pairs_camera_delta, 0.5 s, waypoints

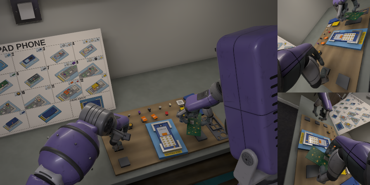R 185 108 996, 0 78 63, -98 -11 14, 24, tips 16 20 106, 16 74 107, 6 44 67, -10 41 60. L -57 159 941, 0 77 63, -34 60 -73, 3, tips 17 -33 106, 19 -60 108, 7 -44 74, -10 -40 66. Base. Camera 761, 0 -78 -63

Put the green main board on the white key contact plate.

R: position x=-28 y=+4 z=-6 rotation rx=-0.2 ry=+34.6 rz=+28.0 grip=-4 thumb thumb_x=+0 thumb_y=+2 thumb_z=-1 index index_x=+0 index_y=-2 index_z=-1 middle middle_x=+0 middle_y=+0 middle_z=+0 ring ring_x=+0 ring_y=+0 ring_z=+0 | L: position x=+0 y=+0 z=+0 grip=-1 thumb thumb_x=+0 thumb_y=+0 thumb_z=+0 index index_x=+0 index_y=+0 index_z=+0 middle middle_x=+0 middle_y=+0 middle_z=+0 ring ring_x=+0 ring_y=+0 ring_z=+0 | base forward=+0 left=+0 turn_left=+0.0
